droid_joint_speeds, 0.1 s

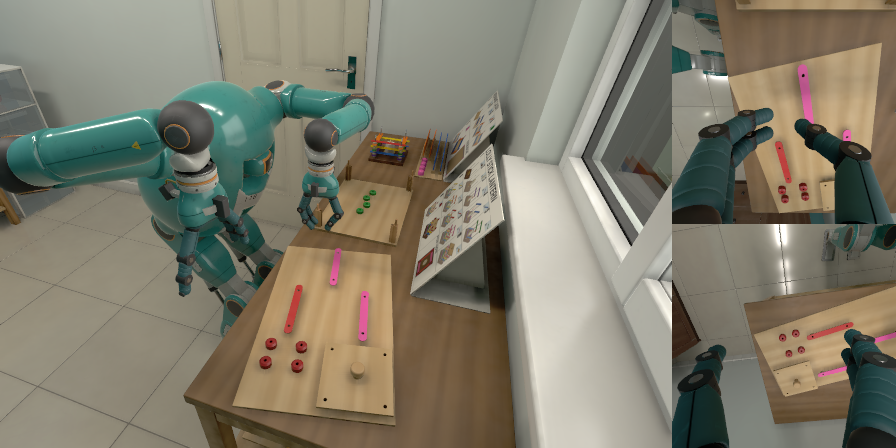R joints 116 122 -67 111 113 -104 -70, 365 -471 251, 0 0 -100, 0 100 0, 126, tips 0 -75 146, 12 74 147, -12 74 147. L joints 127 17 -70 82 -85 96 94, 421 -148 139, 0 1 -100, 100 3 0, 23, tips 0 20 145, 12 -20 147, -12 -19 146. Torso joints 346. Base. Camera 735 -842 666, -30 76 -57, 92 38 3

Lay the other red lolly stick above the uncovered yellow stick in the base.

[0.00, 0.00, 0.00, 0.00, 0.00, 0.00, 0.00, 0.00, 0.000, 0.000, 0.000, 0.000, 0.000, 0.000, 0.000, 0.000, 0.000, 0.12, -0.78, -0.12, -1.06, -0.09, -0.14, 0.16, 0.82, 0.000, 0.000, 0.000, 0.000, 0.000, 0.000, 0.000, 0.000, 0.000, 0.000, 0.000, 0.000, 0.00]
